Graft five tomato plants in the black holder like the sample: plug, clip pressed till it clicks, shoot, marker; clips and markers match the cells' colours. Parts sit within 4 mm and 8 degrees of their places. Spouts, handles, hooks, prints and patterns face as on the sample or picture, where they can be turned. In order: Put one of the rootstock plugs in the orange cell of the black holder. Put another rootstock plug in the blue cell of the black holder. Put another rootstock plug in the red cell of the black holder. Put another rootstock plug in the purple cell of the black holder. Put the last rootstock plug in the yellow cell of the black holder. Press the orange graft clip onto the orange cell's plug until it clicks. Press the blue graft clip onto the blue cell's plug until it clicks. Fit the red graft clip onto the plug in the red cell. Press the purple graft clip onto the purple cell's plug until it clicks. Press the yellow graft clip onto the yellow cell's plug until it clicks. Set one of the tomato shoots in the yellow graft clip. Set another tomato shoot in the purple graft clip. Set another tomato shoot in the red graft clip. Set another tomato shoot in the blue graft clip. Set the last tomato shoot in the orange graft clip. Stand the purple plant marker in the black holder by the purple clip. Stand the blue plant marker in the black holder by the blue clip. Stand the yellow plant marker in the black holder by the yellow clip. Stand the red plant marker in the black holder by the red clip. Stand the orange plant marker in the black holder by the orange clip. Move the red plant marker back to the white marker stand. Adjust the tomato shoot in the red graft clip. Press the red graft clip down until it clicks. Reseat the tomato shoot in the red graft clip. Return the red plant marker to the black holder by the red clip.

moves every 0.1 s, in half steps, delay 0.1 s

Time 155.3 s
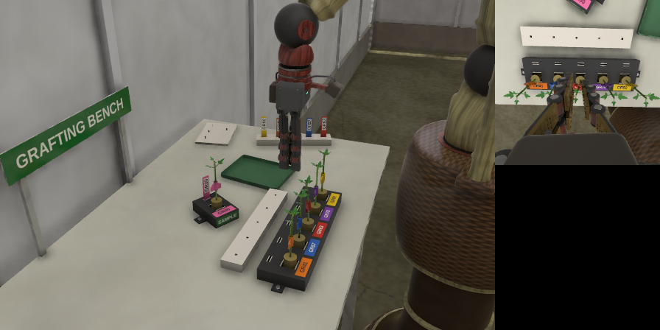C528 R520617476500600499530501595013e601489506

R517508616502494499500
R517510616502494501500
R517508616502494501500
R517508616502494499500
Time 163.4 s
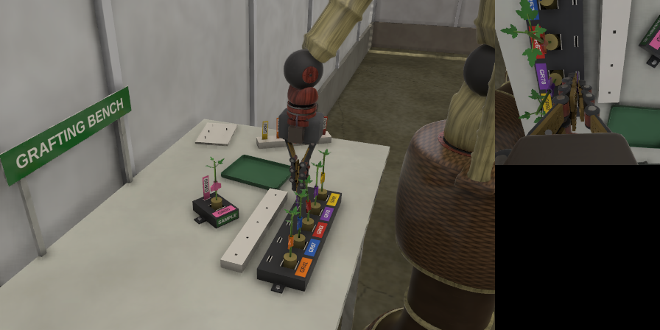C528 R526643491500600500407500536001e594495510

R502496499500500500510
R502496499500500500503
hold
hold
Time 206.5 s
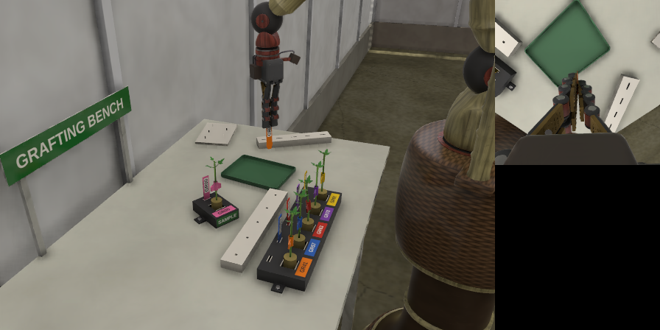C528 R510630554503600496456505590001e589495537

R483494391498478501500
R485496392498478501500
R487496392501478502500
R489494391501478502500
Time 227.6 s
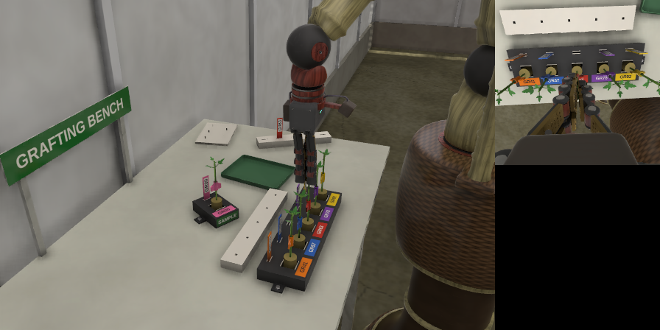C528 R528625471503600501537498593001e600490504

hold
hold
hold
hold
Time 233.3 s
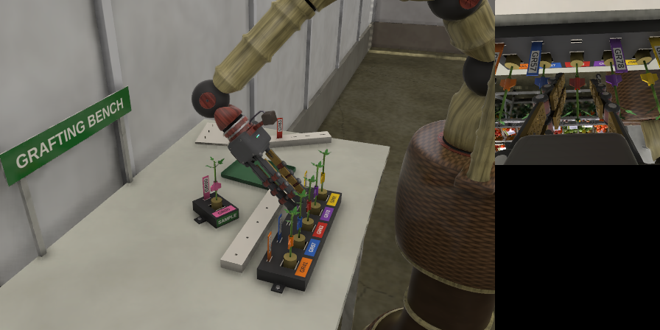C528 R522639474566571474536500593041e557522507

R519522493
R519514495
R519508495
R517504495
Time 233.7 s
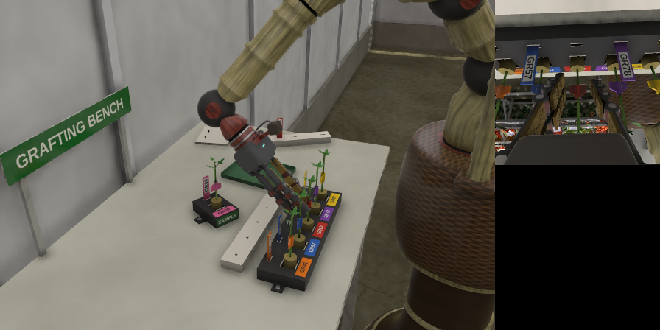C528 R526644472566571474536500593041e557523506

hold
R504498499
hold
hold
R504496499500500500480
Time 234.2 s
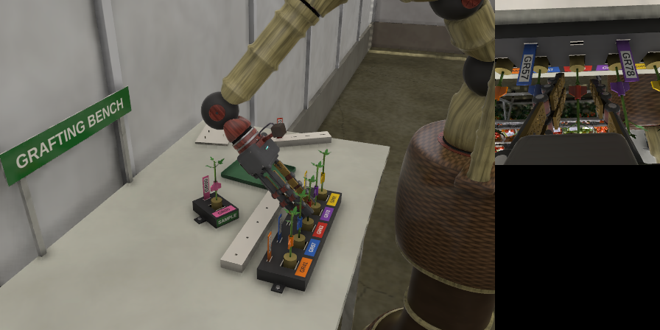C528 R527644472566571474536500593041e558523505

hold
hold
R502496501
hold
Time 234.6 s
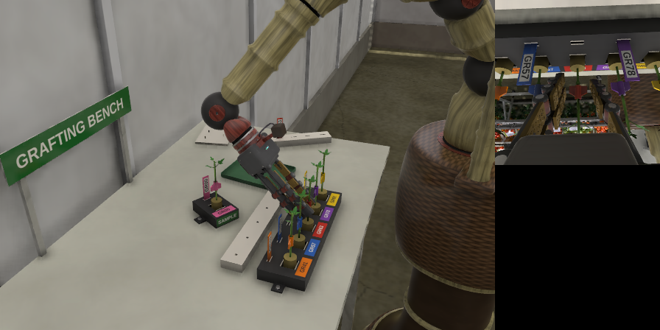C528 R527644471566571474536500593039e558523505

hold
hold
hold
hold
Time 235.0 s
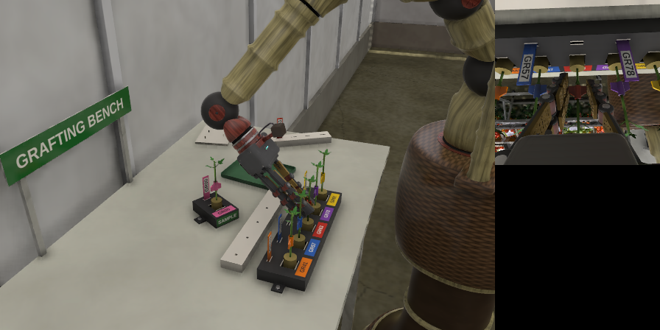C528 R527644472566571474536500593029e558523505

hold
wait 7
R504502501
R504506501
R504510501
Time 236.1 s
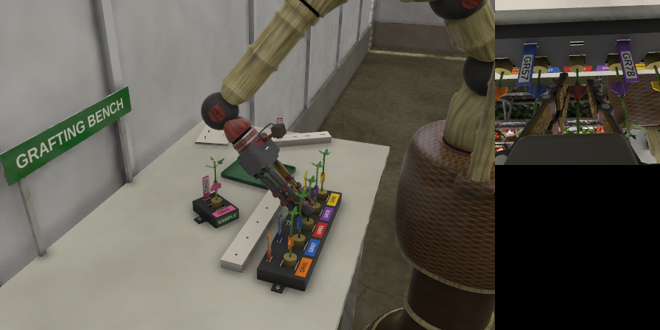C528 R527645472566571474536500593028e557523505

R504512501
hold
hold
R506516498
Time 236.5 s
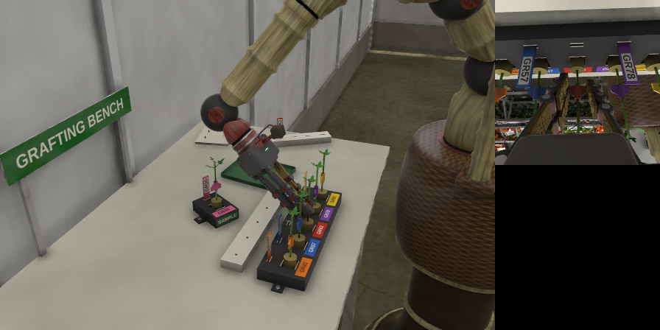C528 R527645472566570474536500593028e557524505

R506522498
R508528500
R508534500
hold
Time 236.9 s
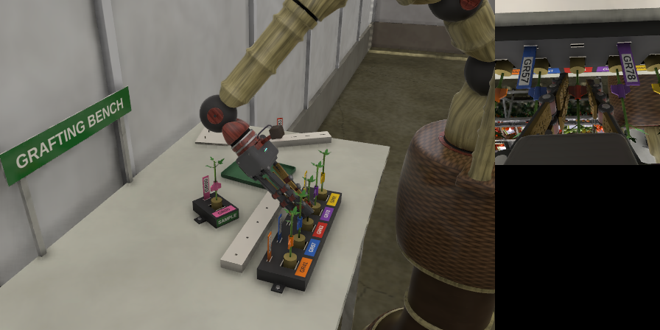C528 R527645472567569474536501593028e556525505

hold
R510534497503500505504
hold
hold
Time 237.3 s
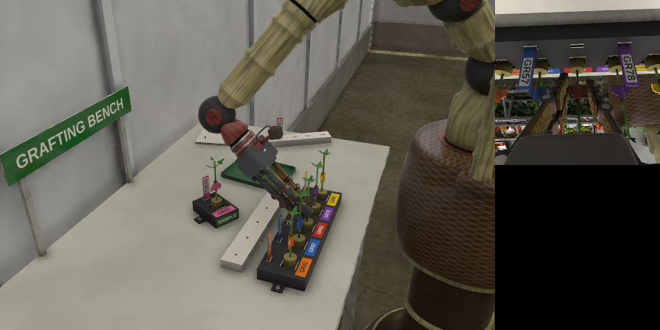C528 R527646472568569474536500593028e555527505

R512534499502502506500
hold
hold
hold
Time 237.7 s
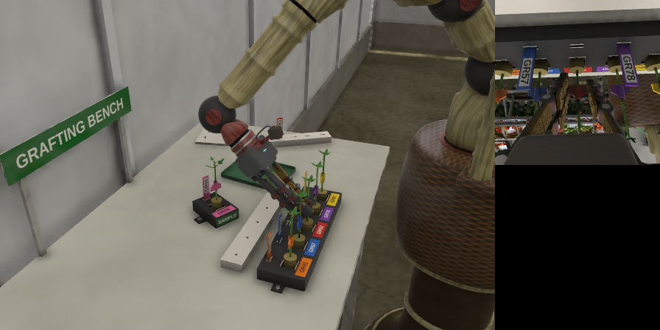C528 R527646472568569474536500593028e555527505

R510520497
R508508498
R508496500
R508486500
R506484500
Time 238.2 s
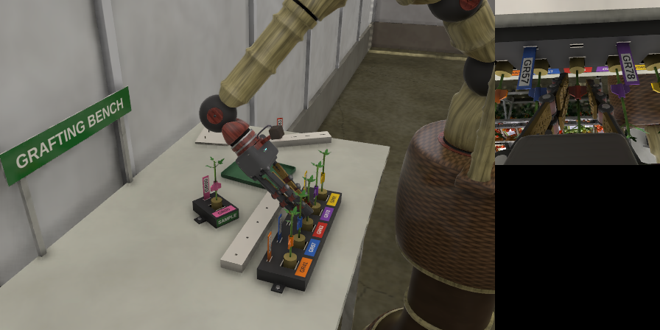C528 R527645472567570474536499593028e556525505

hold
hold
hold
hold
R502500501
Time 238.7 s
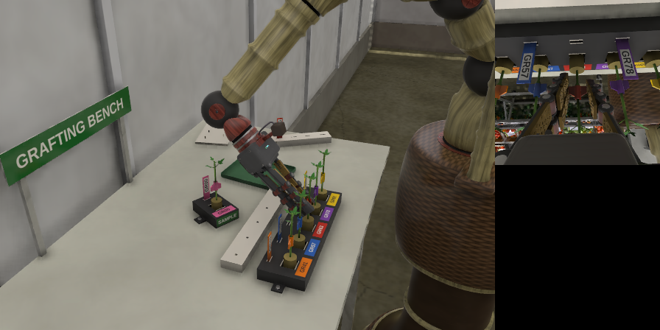C528 R527644472566571474537500593028e558523505

R502502501
R502506501
R502504501500500500510
R502502501
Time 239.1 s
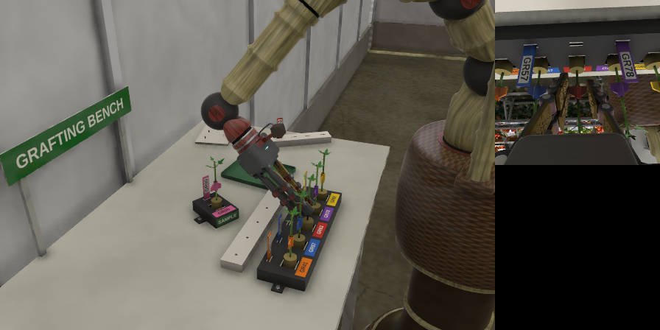C528 R527645472566570474537500593028e557523505

hold
hold
hold
hold
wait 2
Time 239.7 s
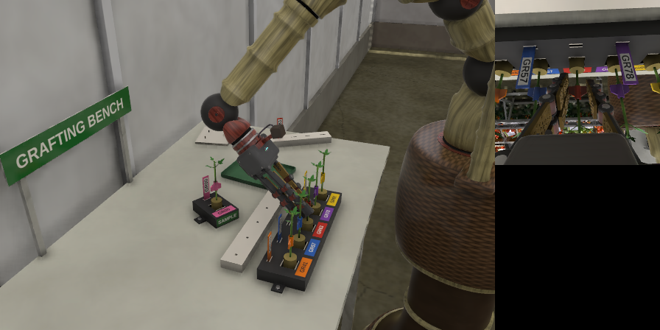C528 R527645472566570474537500593028e557524505

hold
hold
hold
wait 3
R493490504
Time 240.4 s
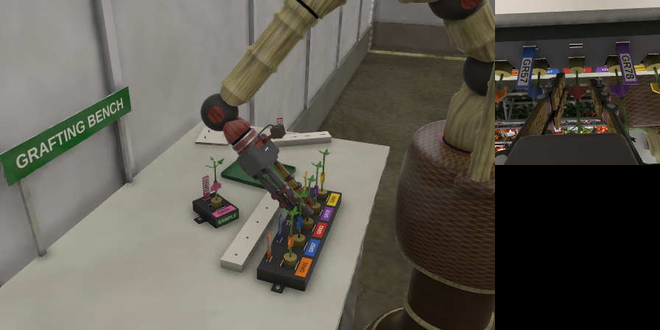C528 R527645472566570474537500593039e557524505

R482482509
R471474514
R467466515
R465452516
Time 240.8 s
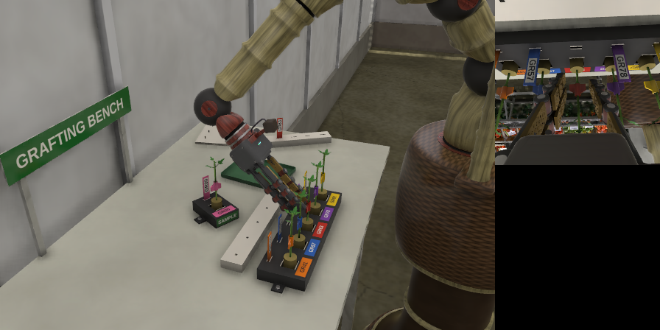C528 R522642474566570474537500593039e556524507

R466438513501500504474
R476434511506500515500
R485434506512500528500
R497438503514500538500
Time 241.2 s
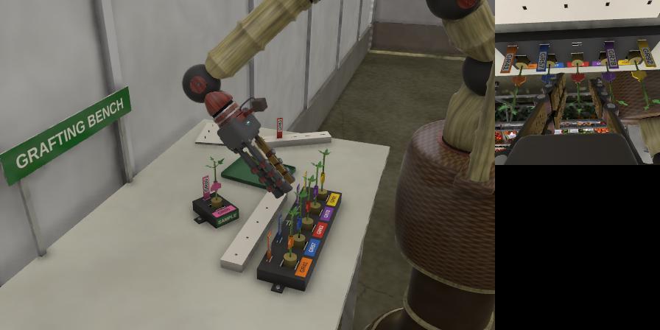C528 R516632476563573475537500593039e558520508

R504446501515500540500
R514460498517498539500
R521472494517498539500
R530482490517500541500
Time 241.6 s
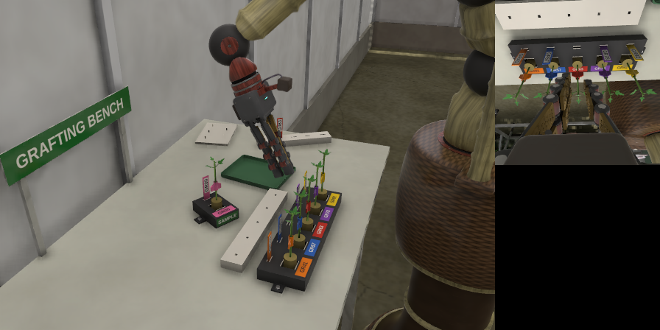C528 R516621476538591485536500593017e575503508

R538486488517500541500
R544490486517500539500
R544492486514500538500
R538500488509500527500
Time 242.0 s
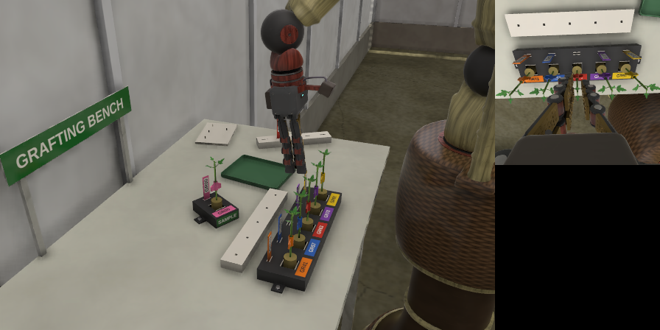C528 R524619474510599496536500593013e596491506

R533506491506500513500
R517506495
R508500498501500502500
R504498499500500500500
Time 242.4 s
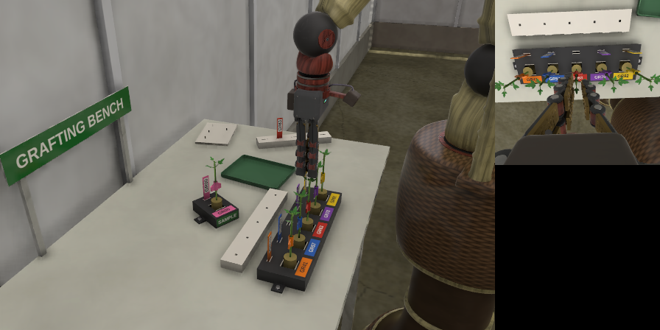C528 R528621472500600500537500593013e605487506

hold
hold
R502504499498500499500
R499514498498502499500
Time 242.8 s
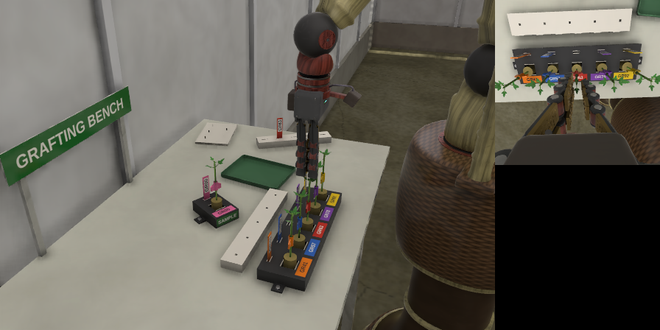C528 R529621472500600500536500593013e605487506

R500522500498502499500
R502522499
hold
R504500499
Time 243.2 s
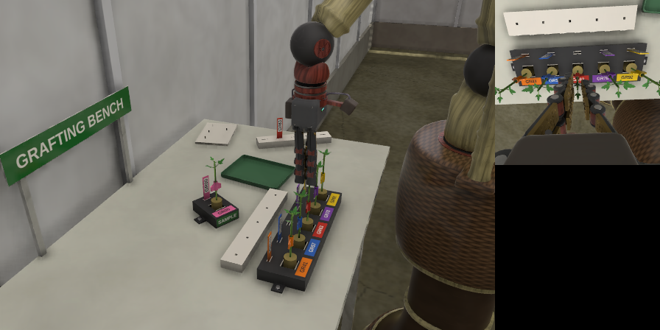C528 R528625472501600498537501593013e603489505

hold
R504496501500500500487
hold
hold
hold
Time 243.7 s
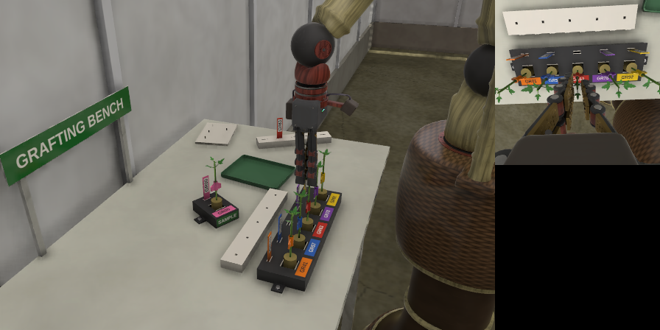C528 R528625472501600498537501593013e602489505

hold
hold
hold
hold
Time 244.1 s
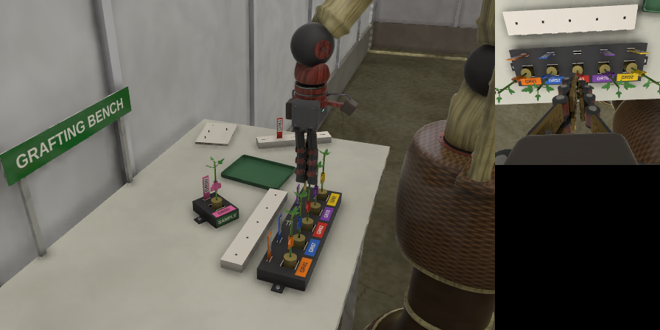C528 R528625472501600498537501593002e602489505

hold
hold
R502498499502498501500
R503498497503498503500
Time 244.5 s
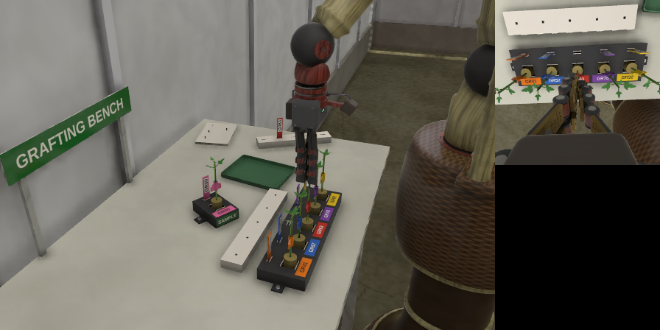C528 R528625472501600498537501593001e602489505

R503494497
R504488501
R502488501
hold
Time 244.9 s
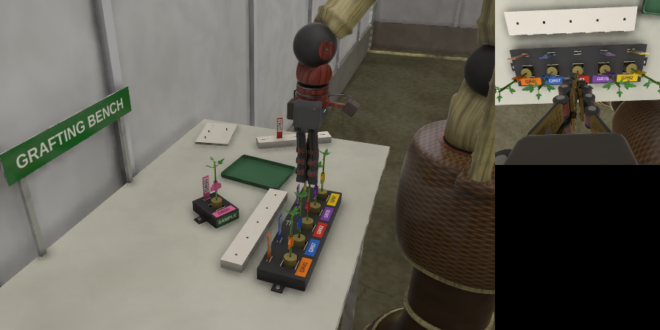C528 R528625471500600500536500593001e603489505

hold
hold
hold
R504502501
R504506501500500500510
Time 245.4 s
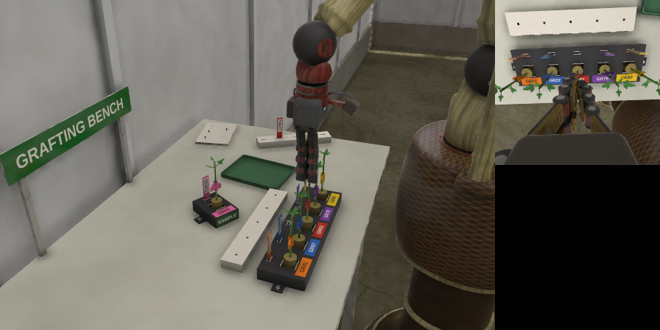C528 R528624471500600500536500593001e603489505

R504506501500500500507
hold
hold
hold
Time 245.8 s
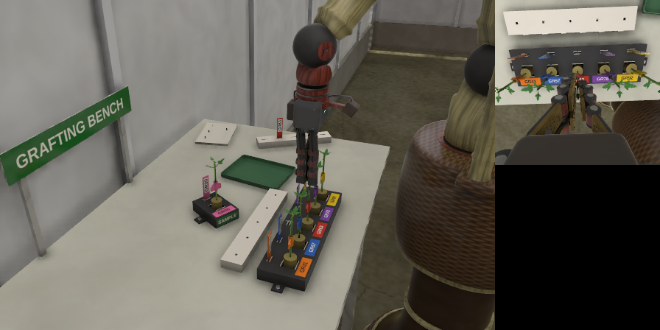C528 R529626471500600500536500593008e603489505

hold
hold
hold
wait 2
R502484501
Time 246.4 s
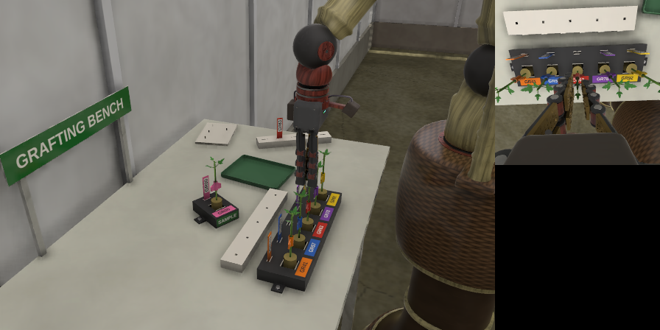C528 R529626471500600500536500593013e603489505

R503470503
R503450518500498500500
R502442539500494500500
R498456571500490500500
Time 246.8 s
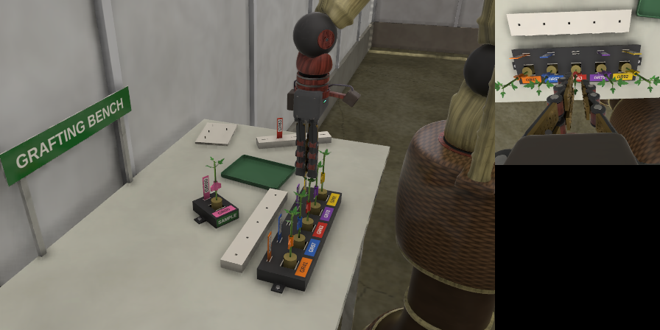C528 R528619474500600500535500593013e606487507

R497480598500488500500
R499500610502488499500
R497508611502486499500
R496514609502486501500
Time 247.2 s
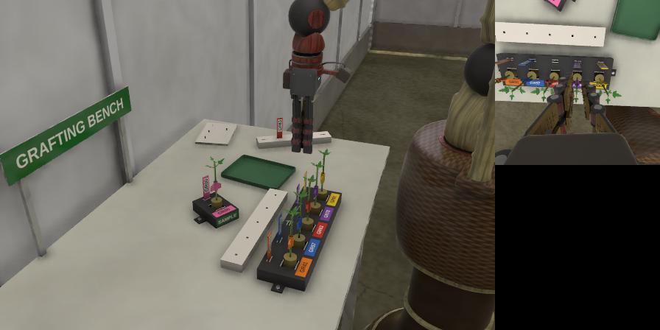C528 R527616493500600499528501596013e610484514

R497516611502486501500
R499514610502486501500
R499514612502486499500
R499516610502486499500
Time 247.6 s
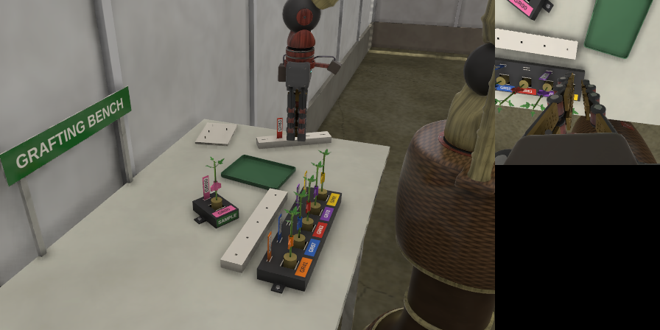C528 R526619513500600499519501598013e609485520

R497516611502486501500
R497514611502486501500
R497514611504486501500
R497514611504486501500
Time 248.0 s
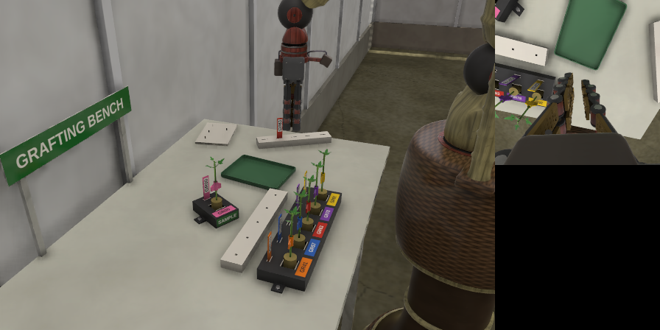C528 R525623539500600498508501600013e606486527

R497516611502486501500
R497516613502486499500
R497514613502486499500
R497514611502486501500
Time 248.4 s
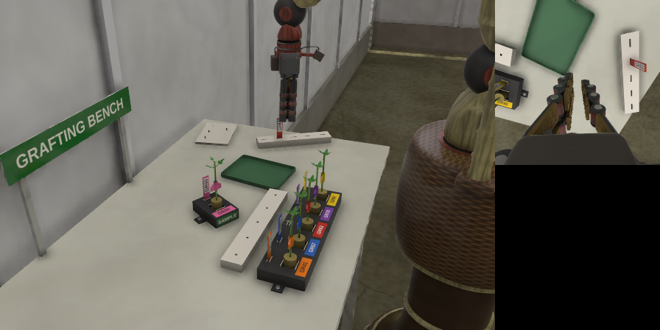C528 R524626562501600499498501600013e601489536

R496514609502486501500
R497516604502486501500
R497520596502488501500
R498532577504490499500
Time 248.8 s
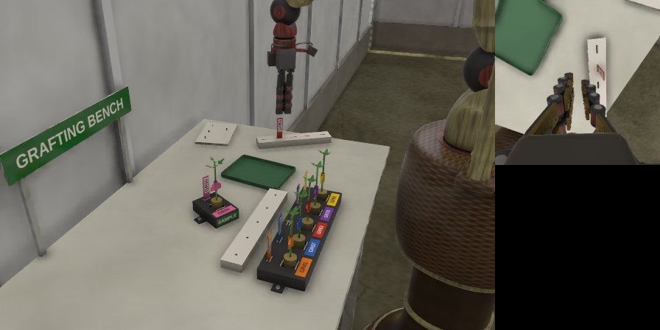C528 R522630583500600498488501599013e596493546

R499540556504492499500
R500540529
R501530512
R504516501
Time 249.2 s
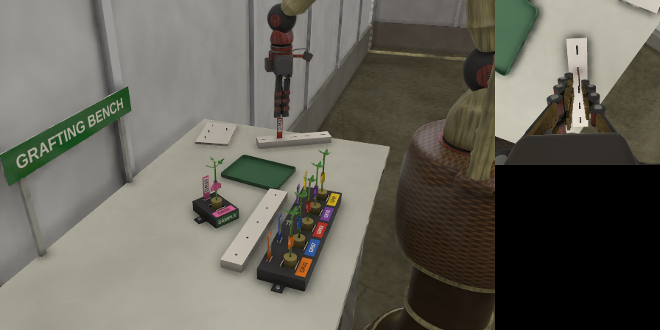C528 R521638594501600499483501599013e591498554

R504504499501500502500
hold
hold
hold
hold
